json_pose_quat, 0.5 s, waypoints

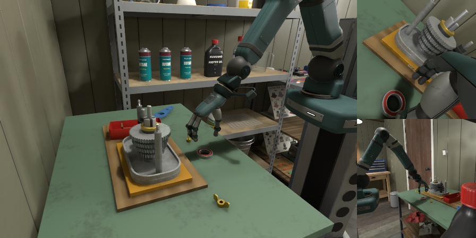R 552 147 859, 0 0 -100, 97 26 0, 64, tips 15 7 125, 24 86 126, 6 86 126. Camera 716 764 1176, -11 -92 -38, -99 12 1
{"arm": {"position": [0.552, 0.147, 0.859], "rotation": [0.001, 0.608, 0.794, -0.001], "gripper": 0.064, "thumb": [0.015, 0.007, 0.125], "index": [0.024, 0.086, 0.126], "middle": [0.006, 0.086, 0.126]}}

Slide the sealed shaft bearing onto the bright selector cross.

{"arm": {"position": [0.548, 0.146, 0.798], "rotation": [0.000, 0.608, 0.794, -0.001], "middle": [0.006, 0.087, 0.126]}}
